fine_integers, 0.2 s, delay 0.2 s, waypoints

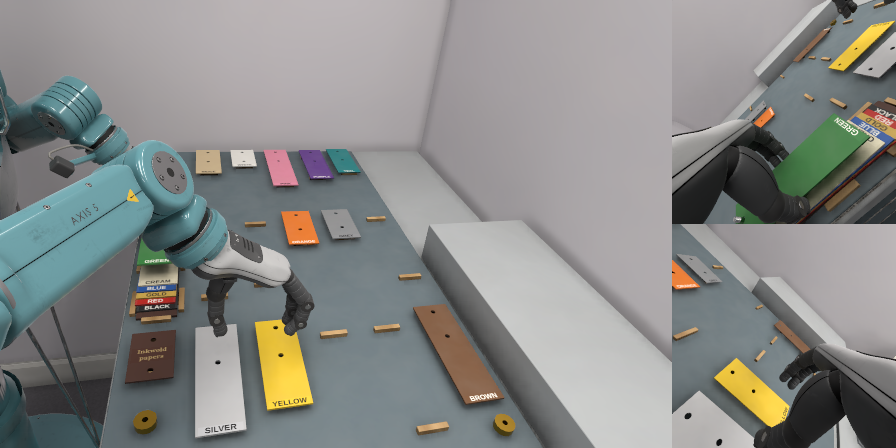R 461 -206 104, 0 0 -100, 100 0 0, 65, tips 15 7 124, 21 87 125, 4 87 125. L 333 82 67, 1 1 -100, -100 0 -1, 52, tips 15 -15 125, 21 -82 125, 4 -82 126. Base. Camera 413 -629 512, 26 81 -52, 97 -24 10
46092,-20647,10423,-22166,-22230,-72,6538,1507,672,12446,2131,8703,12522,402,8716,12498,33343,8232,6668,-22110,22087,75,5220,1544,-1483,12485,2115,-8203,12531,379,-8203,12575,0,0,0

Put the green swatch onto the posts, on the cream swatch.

46069,-20611,10382,-22218,-22278,24,6535,1512,673,12443,2124,8746,12604,406,8781,12592,33284,8256,5360,-22114,22090,73,3851,1531,-2270,12457,2104,-7918,12517,394,-7860,12569,58,-37,5
